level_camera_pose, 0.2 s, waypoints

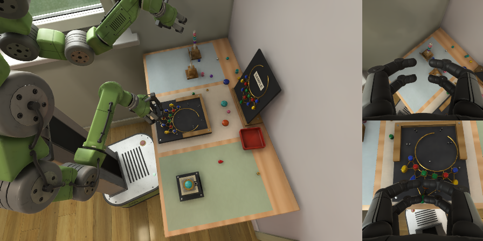R -158 757 421, 54 84 10, 18 0 -98, 1, tips 18 -10 130, 18 8 130, -18 8 130, -18 -9 130. L -69 553 736, 30 82 49, 85 0 -53, 22, tips 18 19 130, 18 -19 131, -18 -19 131, -18 19 131. Base. Camera 804, -8 89 45, 100 8 0
R460689355554584510518500402001t500500500i500500500m500500500r500500500 L483638434530582549585500447022t500500500i500500500m500500500r500500500 B500500500

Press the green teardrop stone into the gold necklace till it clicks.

R463681352554584510518500402038t500482501i500520501m500521501r500480501 Lt500501500
